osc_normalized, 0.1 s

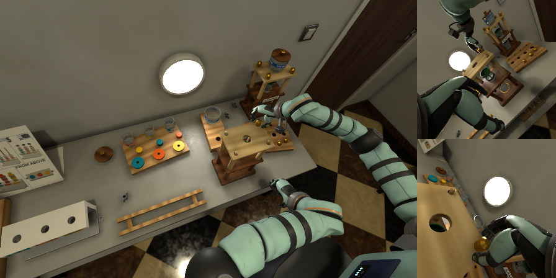R 610 -172 334, 0 0 -100, 99 10 0, 36, tips 13 15 104, 20 63 105, 5 64 106. L 364 -26 334, 0 0 -100, -97 25 0, 40, tips 12 -3 105, 12 -75 105, 6 -36 62. Base. Camera 390 287 965, 37 -34 -87, -58 -81 7

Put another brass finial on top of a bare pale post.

[-0.001, -0.007, 0.079, 0.000, 0.000, 0.000, 0.02, 0.000, -0.006, 0.000, 0.000, 0.006, 0.000, 0.000, 0.006, 0.000, 0.000, 0.000, 0.000, 0.000, 0.000, 0.000, 0.01, 0.000, 0.000, 0.000, 0.000, 0.000, 0.000, 0.000, 0.000, 0.000, 0.000, 0.000, 0.000]
